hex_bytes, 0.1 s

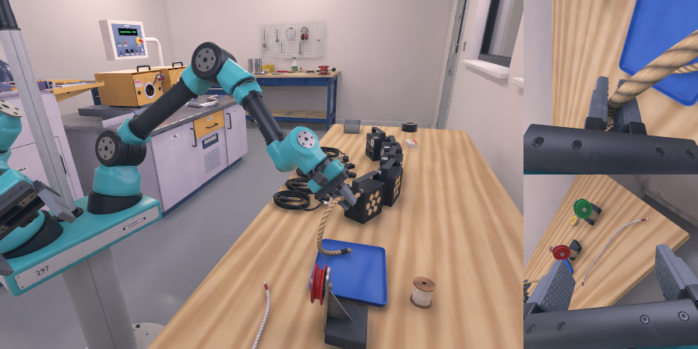R -345 242 378, 72 49 -49, -69 48 -54, 94. L 204 373 699, 62 69 -37, -68 71 19, 10. Camera 1329, -2 38 92, 100 4 0

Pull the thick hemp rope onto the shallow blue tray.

80080080080080080000086A8858957BB81482AFFE
